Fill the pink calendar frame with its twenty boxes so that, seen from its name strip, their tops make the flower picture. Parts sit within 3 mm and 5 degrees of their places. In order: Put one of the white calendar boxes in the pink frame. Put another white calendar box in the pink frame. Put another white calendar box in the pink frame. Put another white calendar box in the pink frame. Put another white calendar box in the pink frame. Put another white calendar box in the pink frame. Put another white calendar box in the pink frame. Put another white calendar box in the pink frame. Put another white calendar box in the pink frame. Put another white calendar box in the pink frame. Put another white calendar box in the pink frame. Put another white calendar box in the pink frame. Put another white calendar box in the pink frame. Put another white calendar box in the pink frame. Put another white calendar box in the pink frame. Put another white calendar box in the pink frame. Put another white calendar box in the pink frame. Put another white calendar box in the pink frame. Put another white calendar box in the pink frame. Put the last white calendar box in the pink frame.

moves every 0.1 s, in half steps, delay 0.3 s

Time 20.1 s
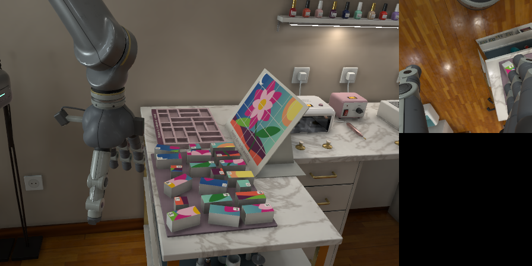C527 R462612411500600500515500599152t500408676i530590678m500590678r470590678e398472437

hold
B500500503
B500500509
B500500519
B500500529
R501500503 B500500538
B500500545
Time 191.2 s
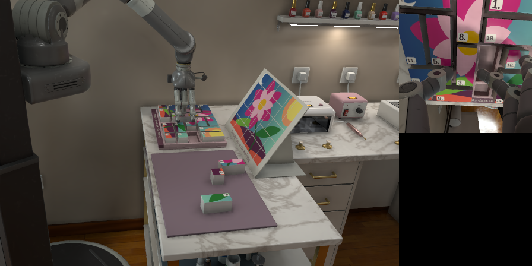C527 R491659629501600500519500402042t500466676i530599675m500531678r470595676e416527608

R523494399i500507494r500512491
R527498383r500509493
R526500377e548474470
R526500377498498500500
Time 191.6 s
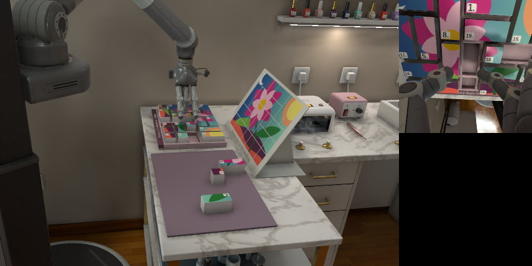C527 R494653616501600501519500402042t500466676i530613667m500532678r470617663e421519604

R526500377
R528500376
R528500376
R526500377
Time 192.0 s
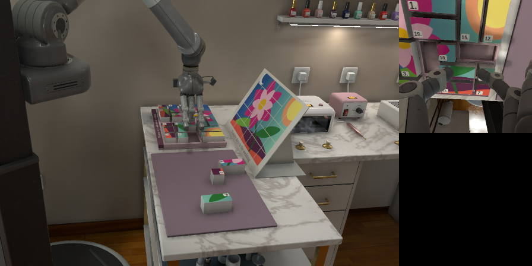C527 R500653589501600500521500402042t500466676i530613666m500532678r470624657e432513596

R526500377
R526500377500498500500e563496448
R526500377e561500446
R526500377498500500500e561500438
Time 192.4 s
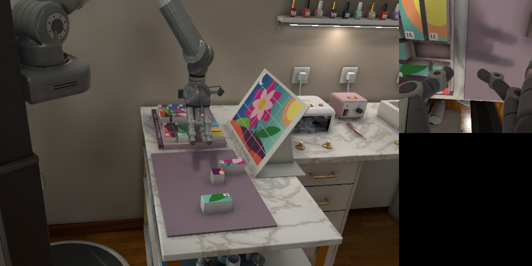C527 R506653562500600500521500402042t500466676i530613666m500532678r470624657e447509585

R526500377e561502432
R526500377e557506433
R526500377e554510431
R526498379500498500500e552512427
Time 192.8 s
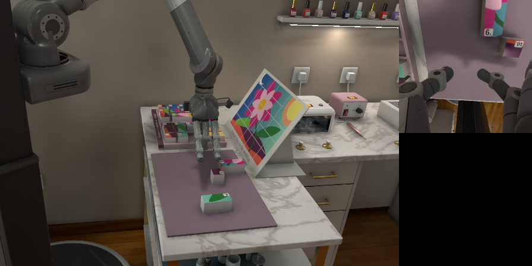C527 R511653534500600500522500402042t500466676i530613666m500532678r470624657e461509571

R526498377
R526500379
R522504393498500498500
R517510414
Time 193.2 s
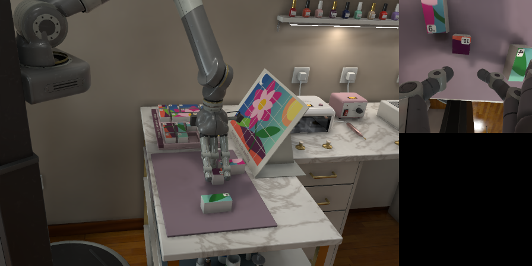C527 R517653507499600501523501403042t500466676i530613666m500532678r470624657e473512554

R511516442t500499500
R507520465
R504514485
hold
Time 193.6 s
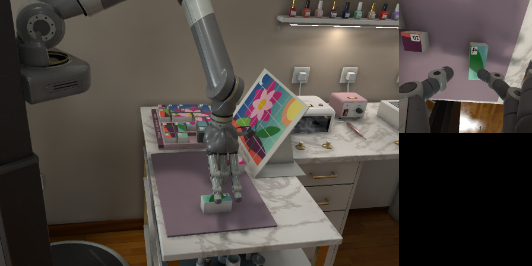C527 R521655485500600500523500403042t500466676i530613666m500532678r470624657e480517541

hold
hold
R500518498
R500536498
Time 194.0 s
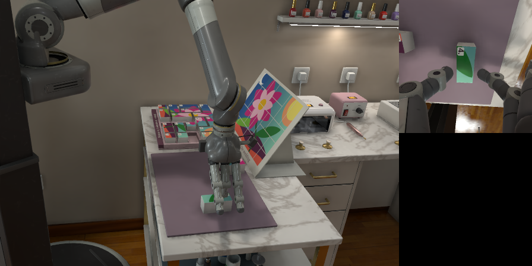C527 R522657482500600500523500403043t500466676i530613666m500532678r470624657e481518539

R500538498
R498528498
R500516500
R500510500t500504500i500511490m500496500
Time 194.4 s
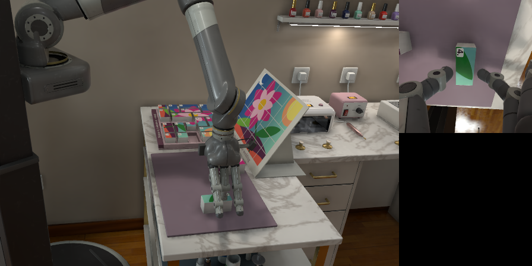C527 R522662482500600500523500403043t500466676i530613666m500532678r470624657e483522538

R500506500m500495500
Rt500504500
Rt500500501m500499500
Rt500503499i500505495m500495498r500499501
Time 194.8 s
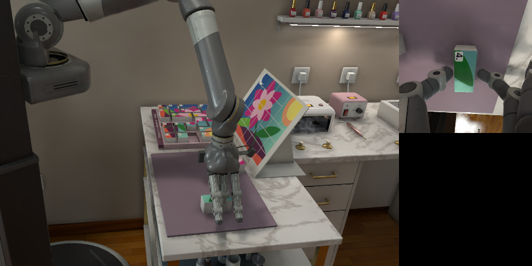C527 R522666482500600500523500403040t500467676i530615665m500530678r470624657e484524537

Rt500507498i500501499m500489497r500495504
Rt500510497i500497503m500486496r500491507
Ri500494504r500492507
R500496500t500510497i500494504m500487496r500492506
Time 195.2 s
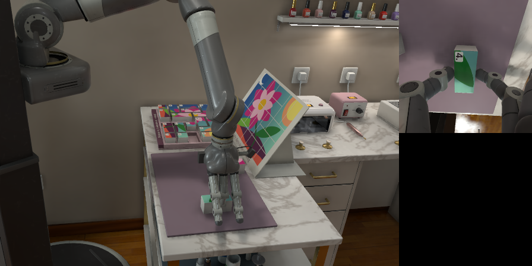C527 R522666482500600500523500403034t500469675i530617664m500526677r470621660e484524537

R500482500t500509498i500494504r500492506
R500462502i500492505r500492505
R500446502i500492505r500492505
R498440502i500493504r500492505
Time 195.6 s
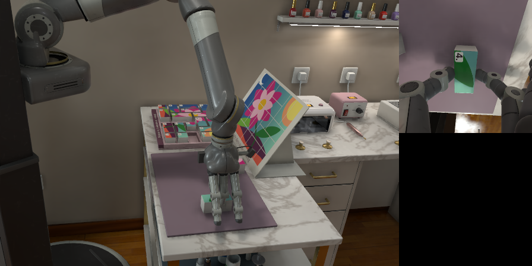C527 R522665482500600500523500403033t500470675i530611668m500526677r470613667e484523538

R496452511500494502500i500494503r500492504
R496470527500488502500
R494484552500480500500i500496502r500496502
R487490577500468500500i500495502r500495502e474476542
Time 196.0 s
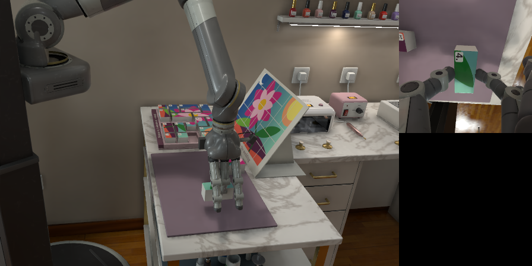C527 R522653483500600500524500403033t500470675i530602673m500526677r470603673e480514540

R483494600500460500500
R481500618500452500500
R480502624500450502500i500498501r500498501
R480502624500450502500
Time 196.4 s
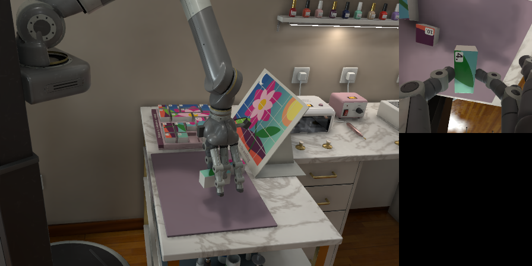C527 R519650499501600500546500411033t500470675i530597675m500526677r470597675e474508548

R478502625500450502500
R478500623500450502500
R480500624500450500500
R480500624500450500500
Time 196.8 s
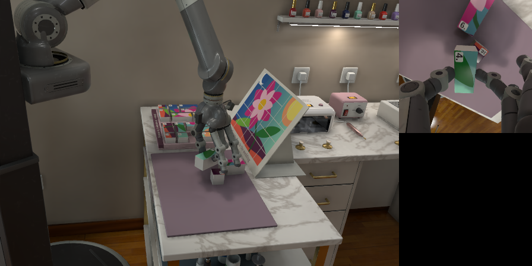C527 R515651527500600500576500435033t500470675i530595676m500526677r470595676e465503560

R480502622500452500500
R480502624502452500500e459502549
R480500624502450500500e461506546
R478500621500450500500
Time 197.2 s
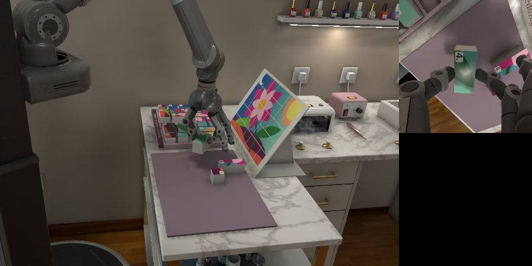C527 R511651554500600499595500469033t500470675i530595676m500526677r470595676e456501570

R482504606500456500500
R485508587502466502500
R491514560502476502500
R495518535502486500500
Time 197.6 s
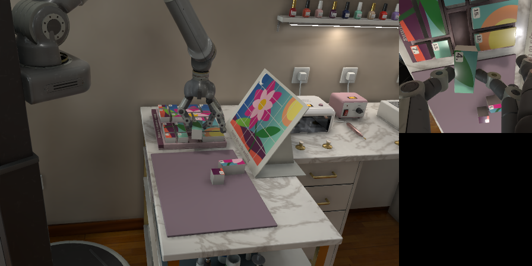C527 R506651580500600500600500505033t500470675i530595676m500526677r470595676e447503580

R498530512510494500500
R500536498519498503500
R505522491
R503504495
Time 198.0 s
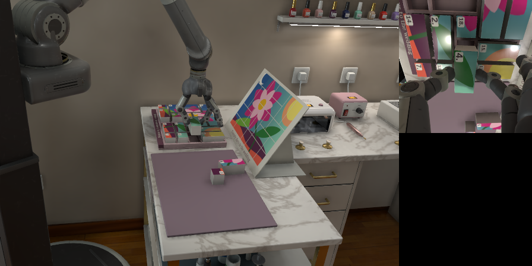C527 R504656590499600503598500518033t500470675i530595676m500526677r470595676e449506581

hold
hold
hold
R502500498
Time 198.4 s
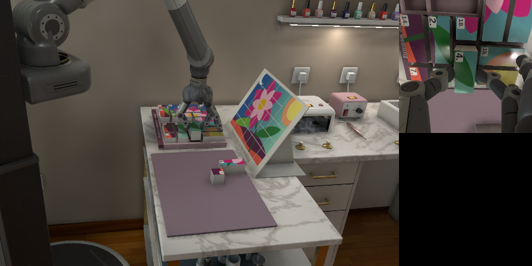C527 R505659589498600508598500519033t500470675i530595676m500526677r470595676e454506577

R500502500
R500510500502500500500
R500516498
R499514496
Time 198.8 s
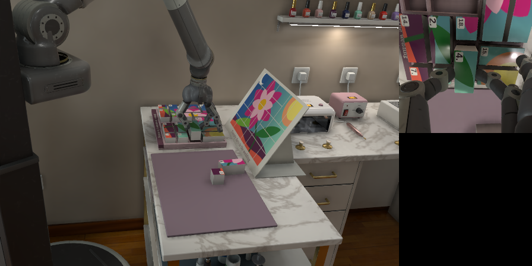C527 R505659589498600508598500518033t500470675i530595676m500526677r470595676e454507577

R500506498
R500504500492500499500
R499504504484500498500t500507498m500490497
R499504504486500498500t500502499m500497499
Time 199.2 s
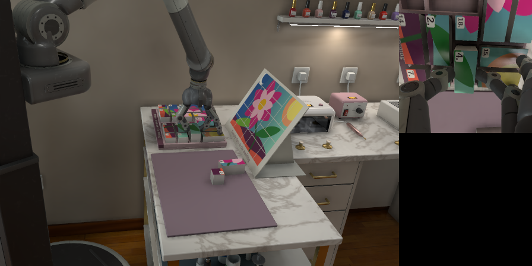C527 R505662589498600509598500518033t500470675i530595676m500526677r470595676e456508576

Rt500499500m500501500
Rt500498500m500502500
Rt500497500m500503500
Rm500502500
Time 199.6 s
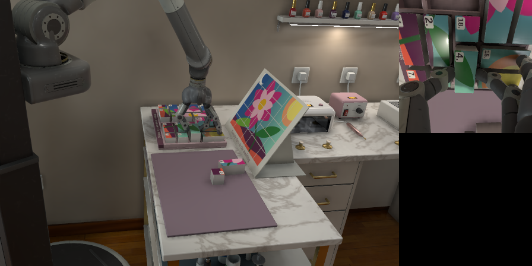C527 R505662589499600501598501518035t500469675i530595676m500527677r470595676e451511583

Rt500498500
Rt500498500
Rt500498500
hold
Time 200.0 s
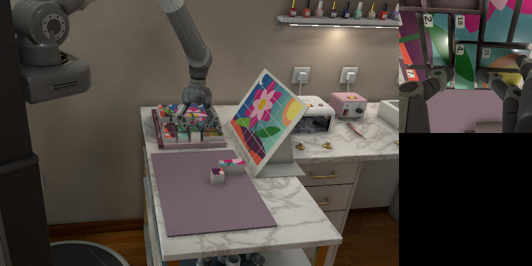C527 R505662589499600501598501518039t500467675i530595676m500529677r470595676e451511583

hold
R498478500m500501500
R498458500500500498500
R495466495i500514493m500502500r500514493
R488488486i500517491r500517491
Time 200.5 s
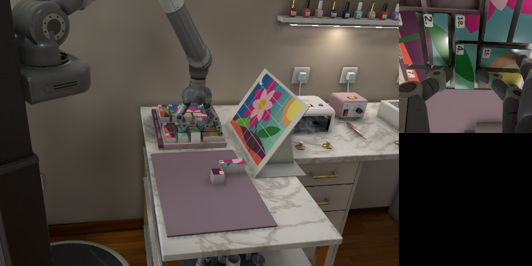C527 R505661589499600501598501518040t500466675i530595676m500529677r470595676e450510583

R478498475i500517490r500520487
R470500464i500514490m500501501r500515489
R473500470t500500501i500513490r500513490
R483502482i500511491
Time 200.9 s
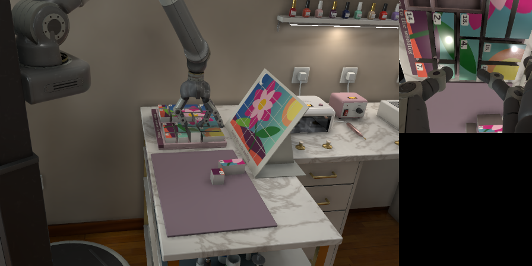C527 R502656586500600501598500518042t500466675i530610669m500531677r470610668e447504581

R493502493r500506496
hold
Rr500501499
Ri500501499
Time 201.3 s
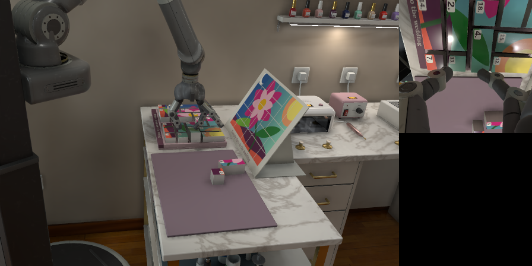C527 R498656582500600501598500518043t500465676i530623658m500532678r470623658e448502578

R500502500r500502498
R500504500
R500508500
R500510500
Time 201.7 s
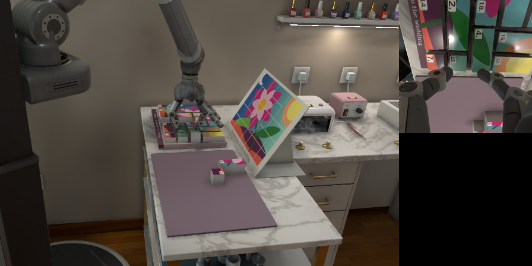C527 R498656582500600501598500518043t500465676i530624657m500532678r470622660e448502578

R500512498
R500512498
R500510500
R500508500
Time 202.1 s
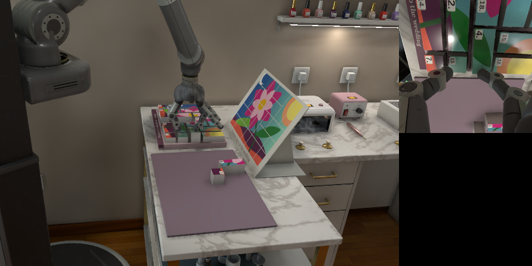C527 R498658582500600501598500518043t500465676i530625657m500532678r470623659e449503579

R500510500
R500510500
R500510500
hold
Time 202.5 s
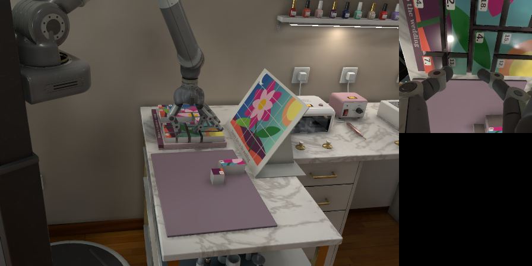C527 R498661581500600501598500518043t500465676i530625657m500532678r470623659e450505579

hold
hold
R500478500
R500460500
R500468500
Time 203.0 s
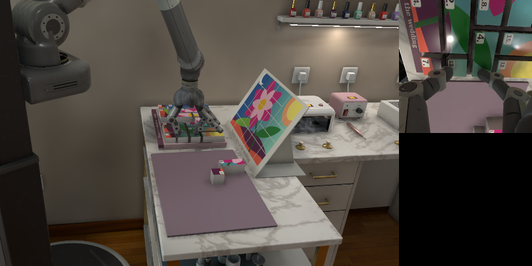C527 R498662581500600501598500518043t500465676i530625657m500532678r470623659e451506579

R500490500
R507500507
R512498514
R522496527e493516519
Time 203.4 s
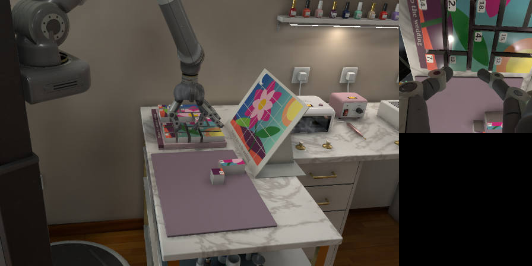C527 R498656581500600501598500518043t500465676i530625657m500532678r470623659e448502578

R532498536e496524525
R525502531
R517502518
R507500507
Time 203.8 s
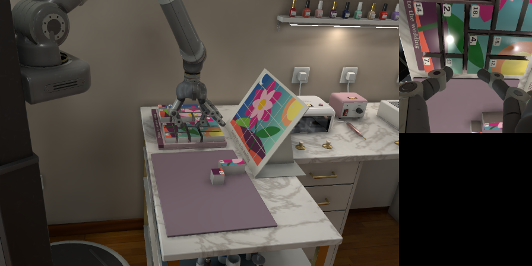C527 R502656586500600501598500518043t500465676i530625657m500532678r470623659e447505582

R503500504
hold
hold
hold
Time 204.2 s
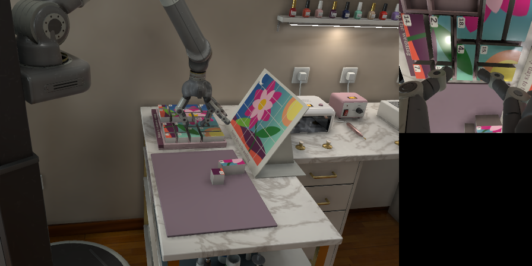C527 R505656589500600501598500518043t500465676i530625657m500532678r470623659e447507583

hold
R508502497
R519504493
R536512486
R548520485
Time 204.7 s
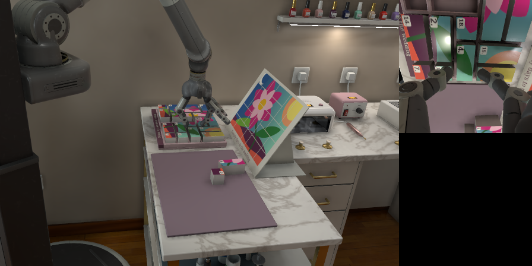C527 R505656589500600501598500518043t500465676i530625657m500532678r470623659e448507583

R538518486
R525512490
R510506497
hold
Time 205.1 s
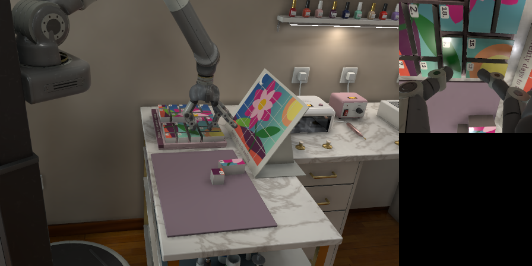C527 R514660586499600501598500518043t500465676i530625657m500532678r470623659e454512581

R500500500
hold
hold
R500502500
R502506500
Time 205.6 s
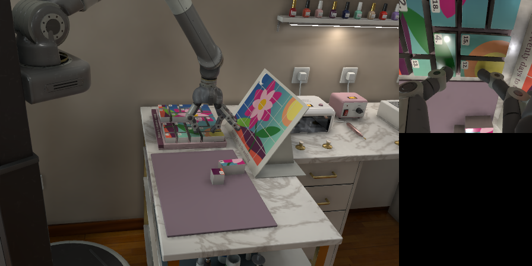C527 R515660586500600501598500518043t500465676i530625657m500532678r470623659e455513581

R502508500
R500506500
R498504500
hold
hold
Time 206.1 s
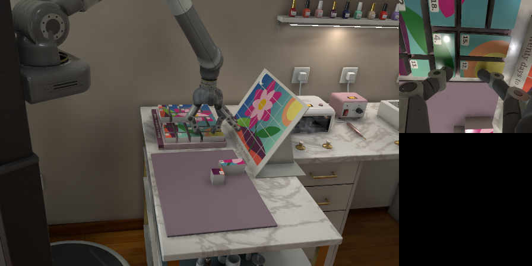C527 R515662586500600501598500518043t500465676i530625657m500532678r470623659e455514581

R500494500
R500490500
R500492500
R502496500
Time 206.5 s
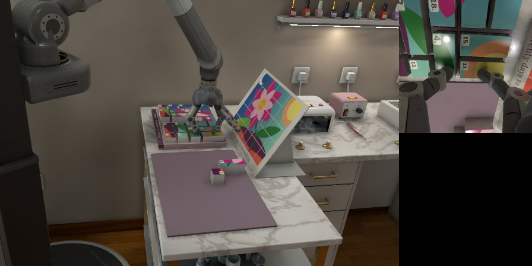C527 R515662586500600501598500518043t500466676i530625657m500532678r470623659e455514581

R508498501
R514498502
R527498502
R537498504
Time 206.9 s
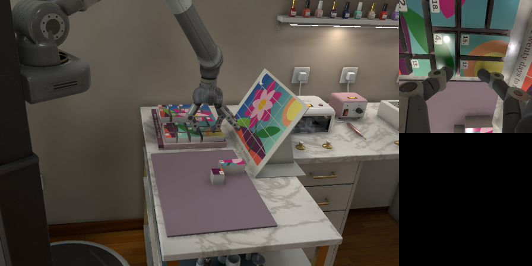C527 R516660586500600501598500518043t500466676i530625657m500532678r470623659e455513581

R533500503
R518502501
R508500501
hold
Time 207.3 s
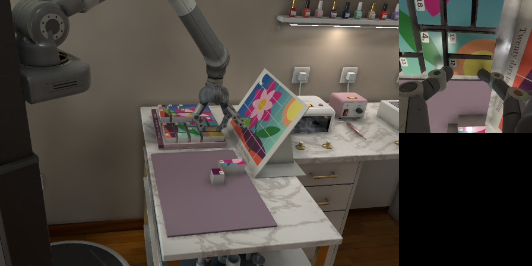C527 R523660587500600501598500518043t500466676i530625657m500532678r470623659e458517581

hold
hold
R500480488
R500460472
R501464443
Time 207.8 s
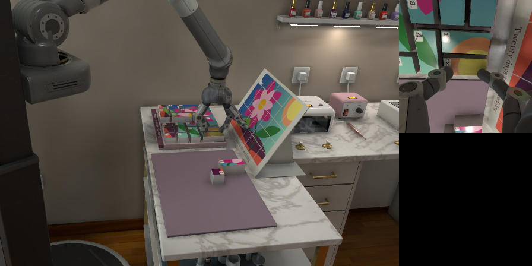C527 R524660587500600501598500518043t500466676i530625657m500532678r470623659e458517580

R502482419
R504496394e523478454
R504498378
R503498370
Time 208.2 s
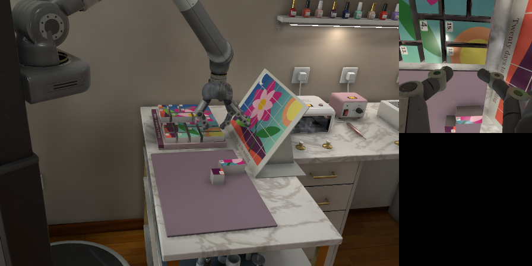C527 R524654578500600501598499518043t500466676i530625657m500532678r470623659e459510574

R504498368498502500500
R503500370
R503500374
R503504388
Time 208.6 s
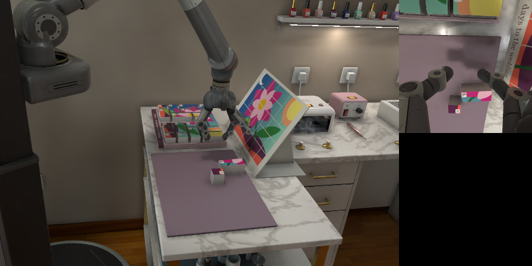C527 R524653551500600501598500518043t500466676i530625657m500532678r470623659e466505560

R502510407
R501516437
R501520464
R500514484
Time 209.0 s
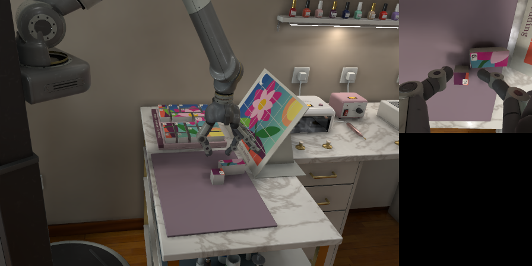C527 R525654525500600501598500518043t500466676i530625657m500532678r470623659e473505545

hold
hold
hold
hold
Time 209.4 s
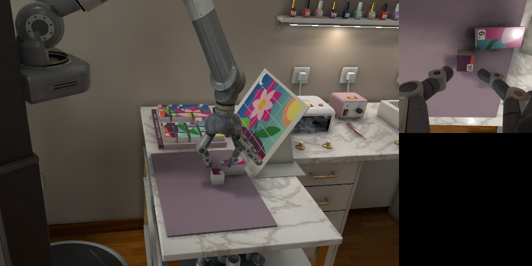C527 R525657518500600500598500518043t500466676i530625657m500532678r470623659e475507541

R500522500
R500540500
R500540500
R500528500
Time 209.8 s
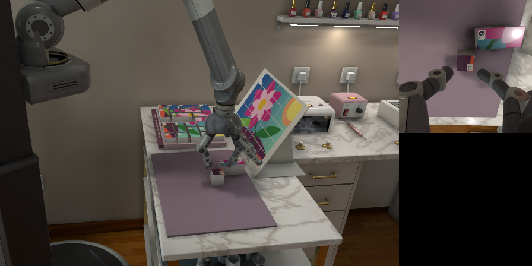C527 R525658518500600500598500518043t500466676i530625657m500532678r470623659e476508541

R498518500
R500510500t500505500m500495500r500502498
R500506500t500506500m500494500
hold
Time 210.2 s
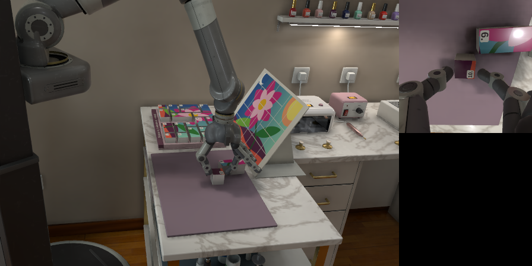C527 R525666518500600500598500518043t500466676i530625657m500532678r470623659e479513540

Rt500503499i500499501m500496499r500502498
Rt500506498i500495504m500491497r500499500
Rt500509497i500493506m500485495r500495504
Ri500492506m500486496r500492506
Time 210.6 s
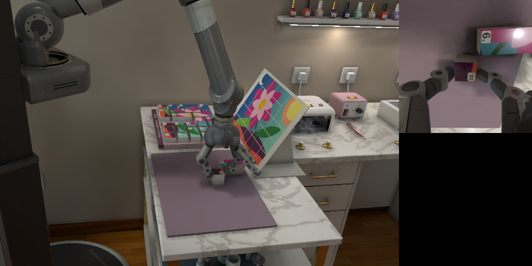C527 R525667518500600500598500518035t500470676i530624657m500528679r470622660e479513540

Ri500492506m500486496r500493505
R500496500i500492506r500496503
R500482500i500492505r500499501
R500464500i500492505
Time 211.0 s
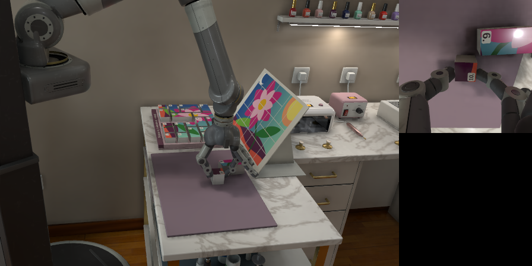C527 R525667518500600500598500518033t500471676i530616663m500527678r470610669e479513540

R500446500i500492505r500501499e476466516
R498440502i500492505e472462516
R496452511500492500500i500492504
R489468522500480500500i500492504r500497502
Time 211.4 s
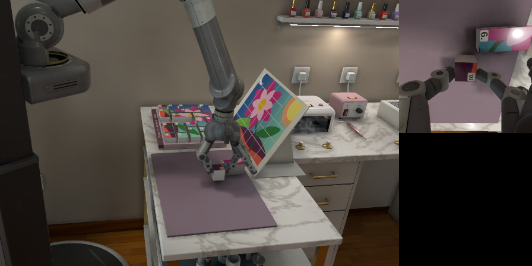C527 R525659517500600500598500517033t500471676i530607670m500527678r470608670e476508541

R478482544498460500500i500492504r500495503
R467490564498442500500
R458496583500426502500
R454500594500414502500
